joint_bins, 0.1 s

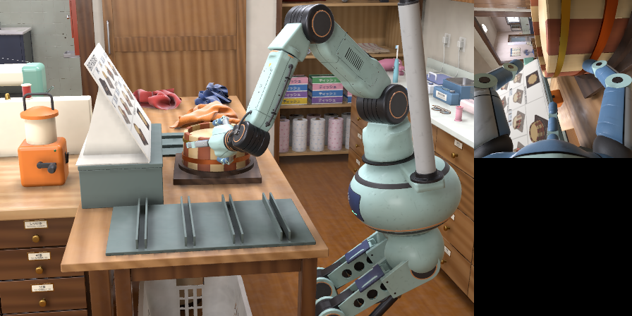R joints -36 34 105 -78 86 0, 478 78 127, 45 -85 -28, 34 45 -83, 104, tips 0 -60 146, 52 30 147, -52 30 146. Torso joints 180. Base. Camera 430 1839 633, -2 -95 -30, -100 2 0

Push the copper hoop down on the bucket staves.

128 128 128 128 128 128 187 128 128 128 128 128 128 128 128 128 128 128 128 128
